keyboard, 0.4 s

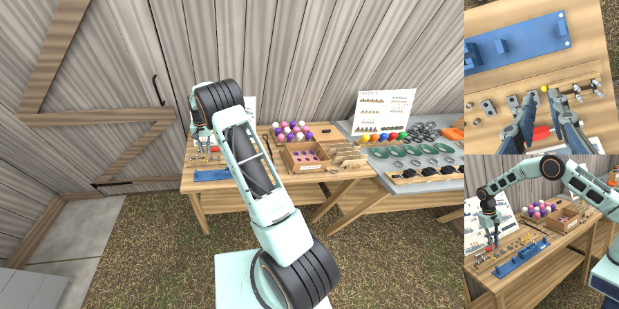R -148 607 605, 0 100 0, -100 0 -10, 21. Base. Camera 725, 0 73 69, 100 0 0

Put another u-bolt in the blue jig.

> a59 f15 w17
